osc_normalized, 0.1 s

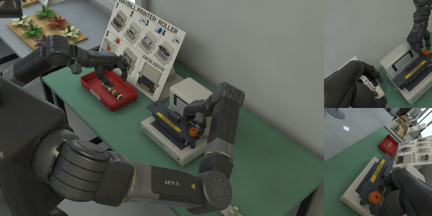R 516 -185 124, 0 0 -100, 17 98 0, 14, tips 15 27 125, 15 68 126, 6 43 74, -10 40 66, -21 39 60. L 463 88 241, 25 -24 -94, -83 44 -33, 30, tips 14 -24 124, 24 -69 125, 6 -69 125, -10 -40 66, -22 -39 60. Base. Camera -304 -647 1052, 61 44 -66, 58 -81 -1

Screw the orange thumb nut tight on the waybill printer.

[0.000, 0.000, 0.000, -0.003, 0.000, -0.249, 1.00, 0.007, 0.044, -0.012, 0.009, -0.042, -0.015, 0.000, 0.000, -0.010, 0.002, 0.002, -0.015, 0.002, 0.000, -0.009, 0.000, 0.003, 0.000, 0.000, 0.000, 0.000, 0.38, 0.000, 0.000, 0.000, 0.000, 0.000, 0.000, 0.000, 0.000, 0.000, 0.000, 0.000, 0.000, 0.000, 0.000, 0.000, 0.000, 0.000, 0.000]
